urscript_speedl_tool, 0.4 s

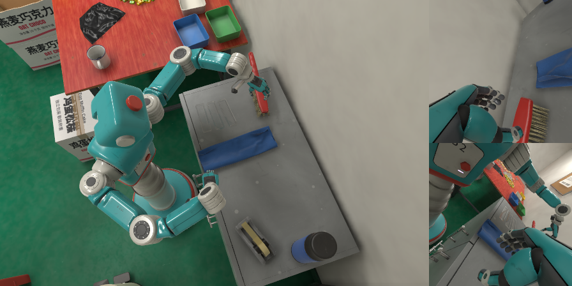R -65 968 261, 0 100 1, -13 -1 99, 40, tips 10 6 82, 14 56 83, 3 56 83, -8 56 80, -18 55 73. L 118 982 600, 9 100 -3, -93 9 35, 40, tips 10 -6 82, 14 -56 83, 3 -56 83, -8 -56 80, -18 -58 72. Camera 1908, -4 92 39, 100 5 0

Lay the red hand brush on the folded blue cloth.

speedl(in_tool([0.000, 0.000, 0.000, 0.00, 0.00, 0.00]), a=5) # right
rq_move(91) # right
set_thumb([0.000, 0.000, 0.000]) # right
set_index([0.000, 0.000, 0.000]) # right
set_middle([0.000, 0.000, 0.000]) # right
set_ring([0.000, 0.000, 0.000]) # right
set_little([0.000, 0.000, 0.000]) # right
speedl(in_tool([-0.109, 0.028, -0.010, 0.06, -0.08, -0.69]), a=5) # left
rq_move(93) # left
set_thumb([0.000, 0.000, 0.000]) # left
set_index([0.000, 0.000, 0.000]) # left
set_middle([0.000, 0.000, 0.000]) # left
set_ring([0.000, 0.000, 0.000]) # left
set_little([0.000, 0.000, 0.000]) # left
